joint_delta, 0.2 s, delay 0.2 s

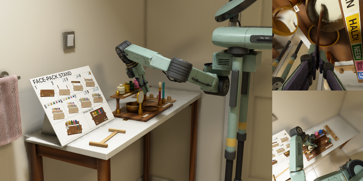R joints -82 108 77 102 43 107 86, 566 139 930, -33 -32 -89, 88 -46 -16, 4. Torso joints 544. Base. Camera -208 1742 1324, 45 -87 -22, -89 -46 0

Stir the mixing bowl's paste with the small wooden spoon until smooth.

R488494479525563471535497 B500500500
